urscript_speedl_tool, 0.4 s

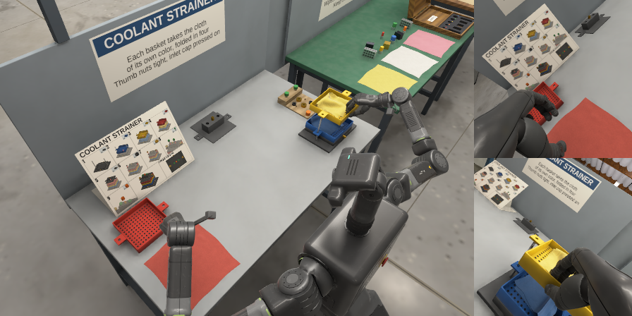R 511 1022 1163, -38 92 11, -83 -39 40, 0, tips 16 42 123, 21 56 125, 4 51 124, -12 47 121, -28 51 109. L -179 1026 565, 7 100 5, 53 0 -85, 42, tips 15 -18 124, 24 -75 125, 6 -76 125, -10 -41 66, -21 -39 60. Base. Camera 1188, 0 75 66, 100 0 0

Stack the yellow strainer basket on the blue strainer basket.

speedl(in_tool([0.000, -0.001, 0.011, 0.01, 0.00, 0.02]), a=5) # right
rq_move(255) # right
set_thumb([0.000, 0.000, 0.000]) # right
set_index([0.000, 0.000, 0.000]) # right
set_middle([0.000, 0.000, 0.000]) # right
set_ring([0.000, 0.000, 0.000]) # right
set_little([0.000, 0.000, 0.000]) # right
speedl(in_tool([0.000, 0.000, 0.000, 0.00, 0.00, 0.00]), a=5) # left
rq_move(143) # left
set_thumb([0.000, 0.000, 0.000]) # left
set_index([0.000, 0.000, 0.000]) # left
set_middle([0.000, 0.000, 0.000]) # left
set_ring([0.000, 0.000, 0.000]) # left
set_little([0.000, 0.000, 0.000]) # left
set_base([0.000, 0.000, 0.000])
